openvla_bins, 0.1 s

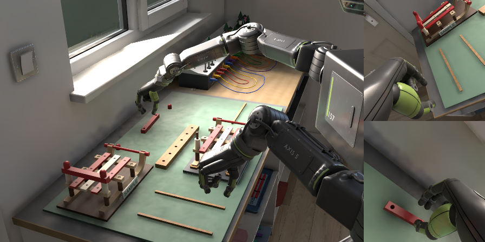R -130 -39 1585, 2 89 46, -94 -14 31, 27, tips 15 26 124, 24 68 125, 6 68 125, -10 40 66, -21 39 60. L 82 160 944, 2 89 46, 95 12 -28, 17, tips 15 -24 124, 15 -70 126, 6 -44 74, -10 -40 66, -21 -40 59. Base. Camera 763, -2 -89 -46

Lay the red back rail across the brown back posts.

128 134 129 128 127 127 72 128 128 128 128 128 128 128 128 128 128 128 128 128 128 128 128 128 128 128 128 128 47 128 128 128 128 128 128 128 128 128 128 128 128 128 128 128 128 128 128
